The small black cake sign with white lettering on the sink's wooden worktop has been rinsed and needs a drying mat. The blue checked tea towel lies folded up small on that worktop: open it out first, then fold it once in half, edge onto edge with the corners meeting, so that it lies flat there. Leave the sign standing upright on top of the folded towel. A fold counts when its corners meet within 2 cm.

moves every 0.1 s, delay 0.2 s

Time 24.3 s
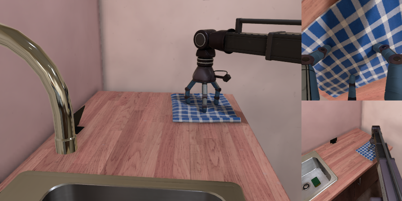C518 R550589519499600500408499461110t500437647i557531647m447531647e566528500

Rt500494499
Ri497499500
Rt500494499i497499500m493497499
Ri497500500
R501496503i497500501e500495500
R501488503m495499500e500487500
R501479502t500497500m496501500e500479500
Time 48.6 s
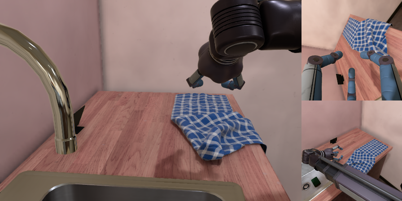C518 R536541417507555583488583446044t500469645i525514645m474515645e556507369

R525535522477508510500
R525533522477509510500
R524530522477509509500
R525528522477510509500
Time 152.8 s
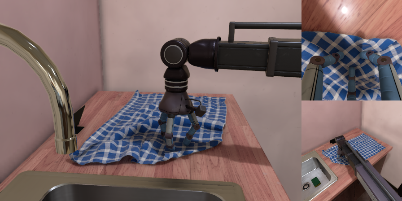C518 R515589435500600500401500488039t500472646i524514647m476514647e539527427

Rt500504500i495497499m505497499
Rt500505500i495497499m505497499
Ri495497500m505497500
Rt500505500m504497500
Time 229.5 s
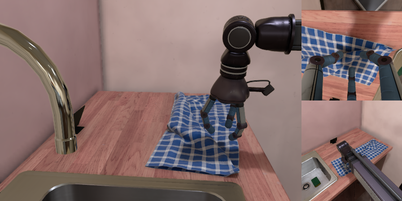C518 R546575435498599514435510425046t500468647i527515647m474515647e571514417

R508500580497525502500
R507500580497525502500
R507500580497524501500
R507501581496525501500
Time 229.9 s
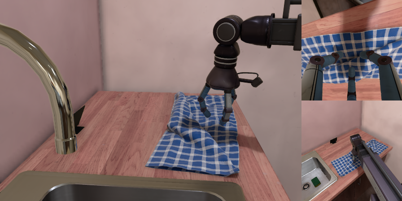C518 R549575458498599510417504444046t500468647i527515647m474515647e571514442

R508501580496525501500
R508501580497525501500
R508500580497524501500
R507500580497524501500
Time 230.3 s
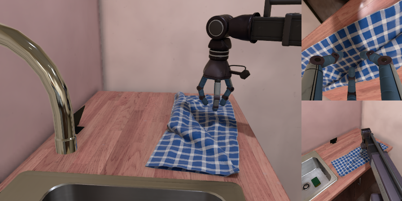C518 R552576486499600506405501470046t500468647i527515647m474515647e571514469

R507500579496524500500
R506500569497521500500
R505500555498517500500
R503500533499511500500
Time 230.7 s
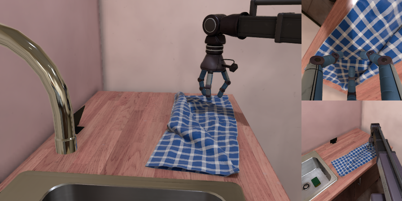C518 R555576516499600501400499501046t500468647i527515647m474515647e571514496

R502500515
hold
hold
hold
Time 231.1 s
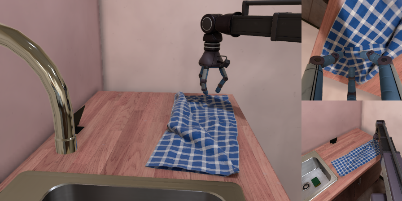C518 R556576524499600500401499511046t500468647i527515647m474515647e572514504

R498500500500501500500t500502499i498499499m502499499
R497500501500502499500t500508498i491495497m509495497
R497500501500503499500t500502499i498499499m502499499
R497500501500503499500t500507498i491495497m509495497
Rt500498501i503502502m497502502
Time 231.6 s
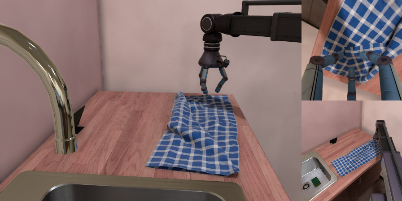C518 R556576524500600500401500513035t500473645i522512645m479512645e571514504

hold
R500500500500501500500
hold
hold
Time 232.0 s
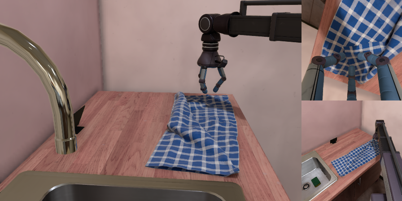C518 R555576524500600500401500515038t500472646i524513646m477513646e570514505

hold
R500503500
R500509500e500509500
R500519500e500518500
R500527500e500524500
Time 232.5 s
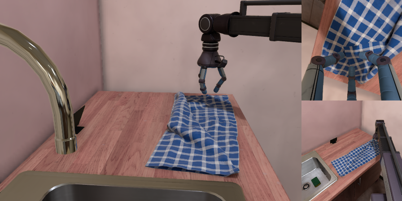C518 R555576524500600500401500515040t500472646i525514647m476514647e570515505

R500531500e500528500
R500529500e500529500
R499523500e500524500
R499514500
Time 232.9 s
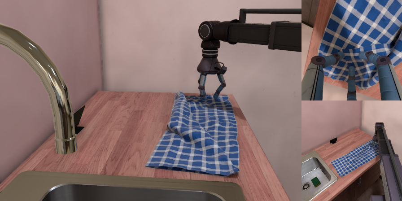C518 R555586524500600500401500515040t500472646i525514647m476514647e570524505

hold
hold
R500500500
hold
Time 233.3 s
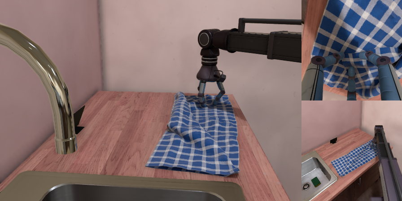C518 R555589524500600500401500515040t500472646i524514646m476514647e570528505

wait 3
R500499500
Rm499501500
hold
hold
Rt500502500i498499500m502499500
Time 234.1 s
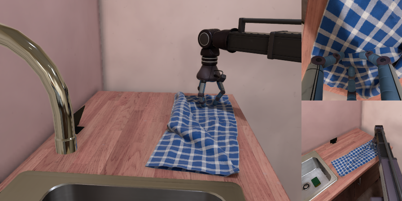C518 R555589524500600500401500515041t500472646i525514647m475514647e570527505

Rt500505500i496498500m504498500
hold
Rt500505500i496497500m504498500
Rt500505500i496497500m504497500
Ri496497500m504497500
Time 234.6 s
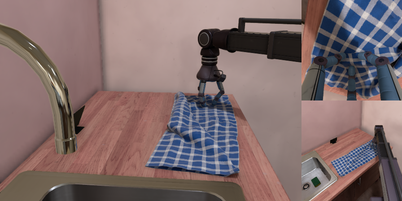C518 R555589524500600500401500515031t500477646i521512647m479512647e570527505

Rt500505500i495498500m504497500
Rt500505500i495498500m505498500
Ri495498500m505498500
Rt500505500i495497500m505498500
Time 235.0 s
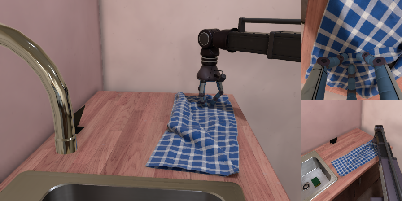C518 R555589524500600500401500515021t500483646i517510647m483510647e570527505

Rt500505500i495497500m505497500
Ri495497499m505497499
Rt500505500i494497499m505497499
Rt500505500i494497499m505497500
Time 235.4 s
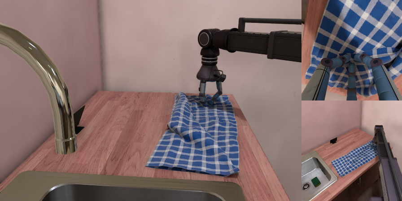C518 R555589524500600500401500515010t500488646i512507647m488507647e570527505

Rt500505500i495497500
Rt500505500i495496500m505497500
Rt500506499i498498499m502499499
Rt500504498i495496497m505497497
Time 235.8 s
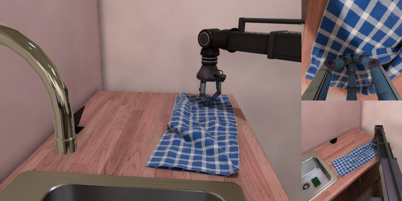C518 R555589524500600500401500515005t500491648i509506648m490506648e570527505

Rt500508496i490494495m510494495
Rt500510494i486491492m514491492
hold
hold
Rm513493493
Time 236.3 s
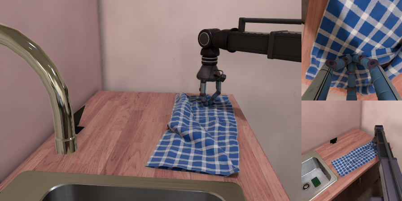C518 R555589524500600500401500515002t500493647i508505648m491505647e570527505

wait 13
R500498501
R500493501e500493500
R500487500e501487499
R500485500e501485499
R500489499e501489499
R500495500
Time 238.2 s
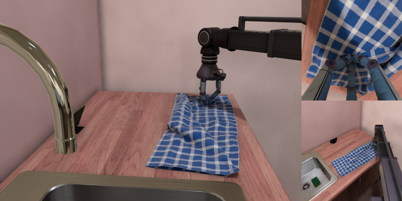C518 R555586525500600500401500515001t500493647i508505648m491505647e570524505

hold
hold
R501499500498500504500
R502499501496499508500
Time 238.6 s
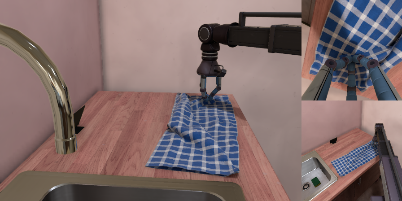C518 R555584525500600500401500515001t500493647i508505647m491505647e570523505

R504497503492498513500
R506495505490496516500
R510492508489493519500
R513489511490490520500
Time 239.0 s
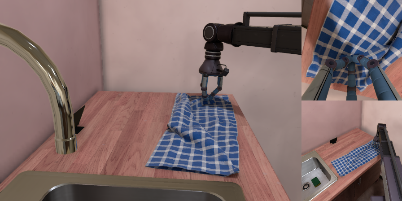C518 R556583525485598491402487513001t500493647i508505647m491505647e577523509

R517488515493487519500
R521489519497483516500
R523493521501480512500
R524496522505479509500
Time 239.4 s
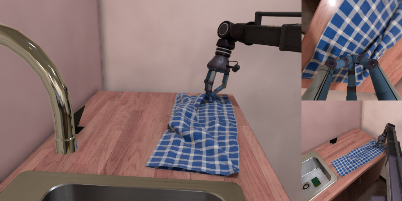C518 R561579530467592480406466499001t500493647i508505647m491505647e591523519

R524498523507478506500
R525500523508478505500
R524503522510478501500
R522507521512479498500
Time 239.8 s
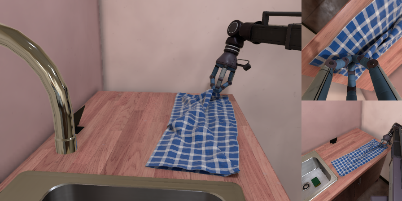C518 R569579537466591478411461475001t500493647i508505647m491505647e600522527

R517510517514481492500
R513512513515485487500
R508511509514489483500
R505508506514493481500
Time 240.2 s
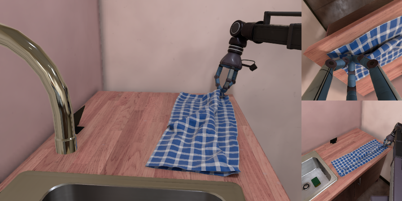C518 R576582543476596485418472451001t500493647i508505647m491505647e600523529

R502505504512496483500
R500502501509498487500
R500500500506499492500
hold
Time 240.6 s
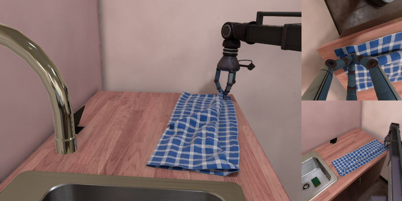C518 R577584545496600498418496443001t500493647i507505647m491505647e591523524

hold
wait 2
R502500500499502500500
R505500500499504500500
R508500500499505500500
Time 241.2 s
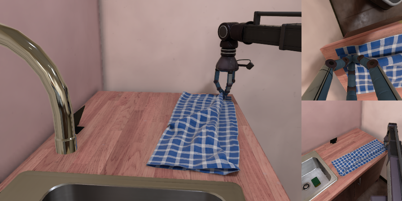C518 R578584545500600501418500443001t500493647i507505647m491505647e589523523

R508500499499506500500
R506500499
hold
hold
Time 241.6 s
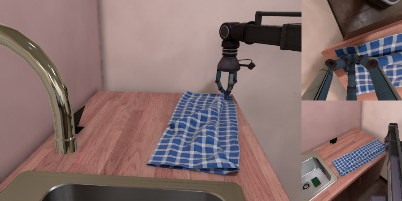C518 R580584545500600499415500448001t500493647i507505647m491505647e592523523

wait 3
R500504500e499504500
R500510500e500510500
R500513500e500513500
R500511500e500511500
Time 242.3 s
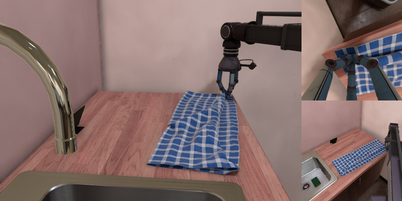C518 R580585545500600499414499448001t500493647i507505647m491505647e592524523

hold
hold
hold
hold
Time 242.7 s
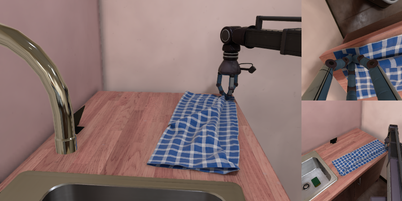C518 R580588545500600499414499448001t500493647i507505647m491505647e592526523

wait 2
Rt500505497i492495495m509495495
Rt500494499i502501498m499501498
Rt500484500i512506499m490506499
Rt500483500i515508500m488508499
Rt500486501m488508501
Rt500494500m493504501
hold
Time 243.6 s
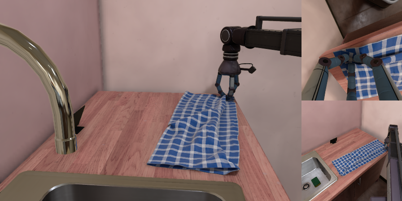C518 R580588545500600499414499448029t500476647i519511647m481511646e592526523

hold
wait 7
R500498500
R500493500e500493500
R500484500e500484500
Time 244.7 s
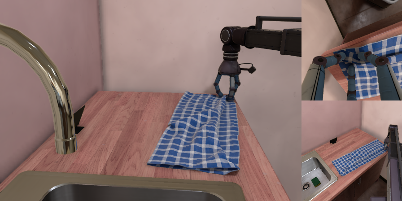C518 R580588545500600499414499448035t500474647i522513647m478513647e592526523

R500475500e500477500
R500470500e500473500
R500469500e500471500
R500473500e500473499
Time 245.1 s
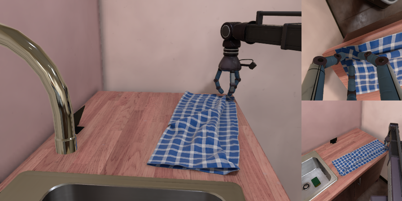C518 R580581545500600499414499448035t500474647i522513647m478513647e592520523

R500482500e500482499
hold
hold
hold
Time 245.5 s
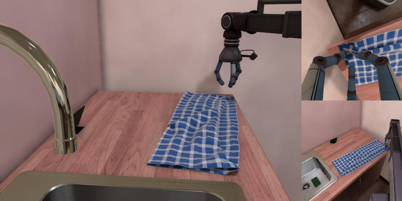C518 R580574545500600499414500448035t500474647i522513647m478513647e592513523

R495500487500505500500t500496500i503502500m497502500
R489500472500510500500t500492500i507504500m493505500
R481500452501517500500t500492500
R475500439501522500500
R472500431500525500500
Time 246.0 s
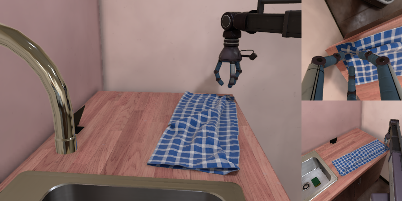C518 R578574540500600499411500455044t500469647i526515647m474515647e589513516

R471500429500526500500
R471500428500526500500
R471500428500527500500
R471500428500527500500
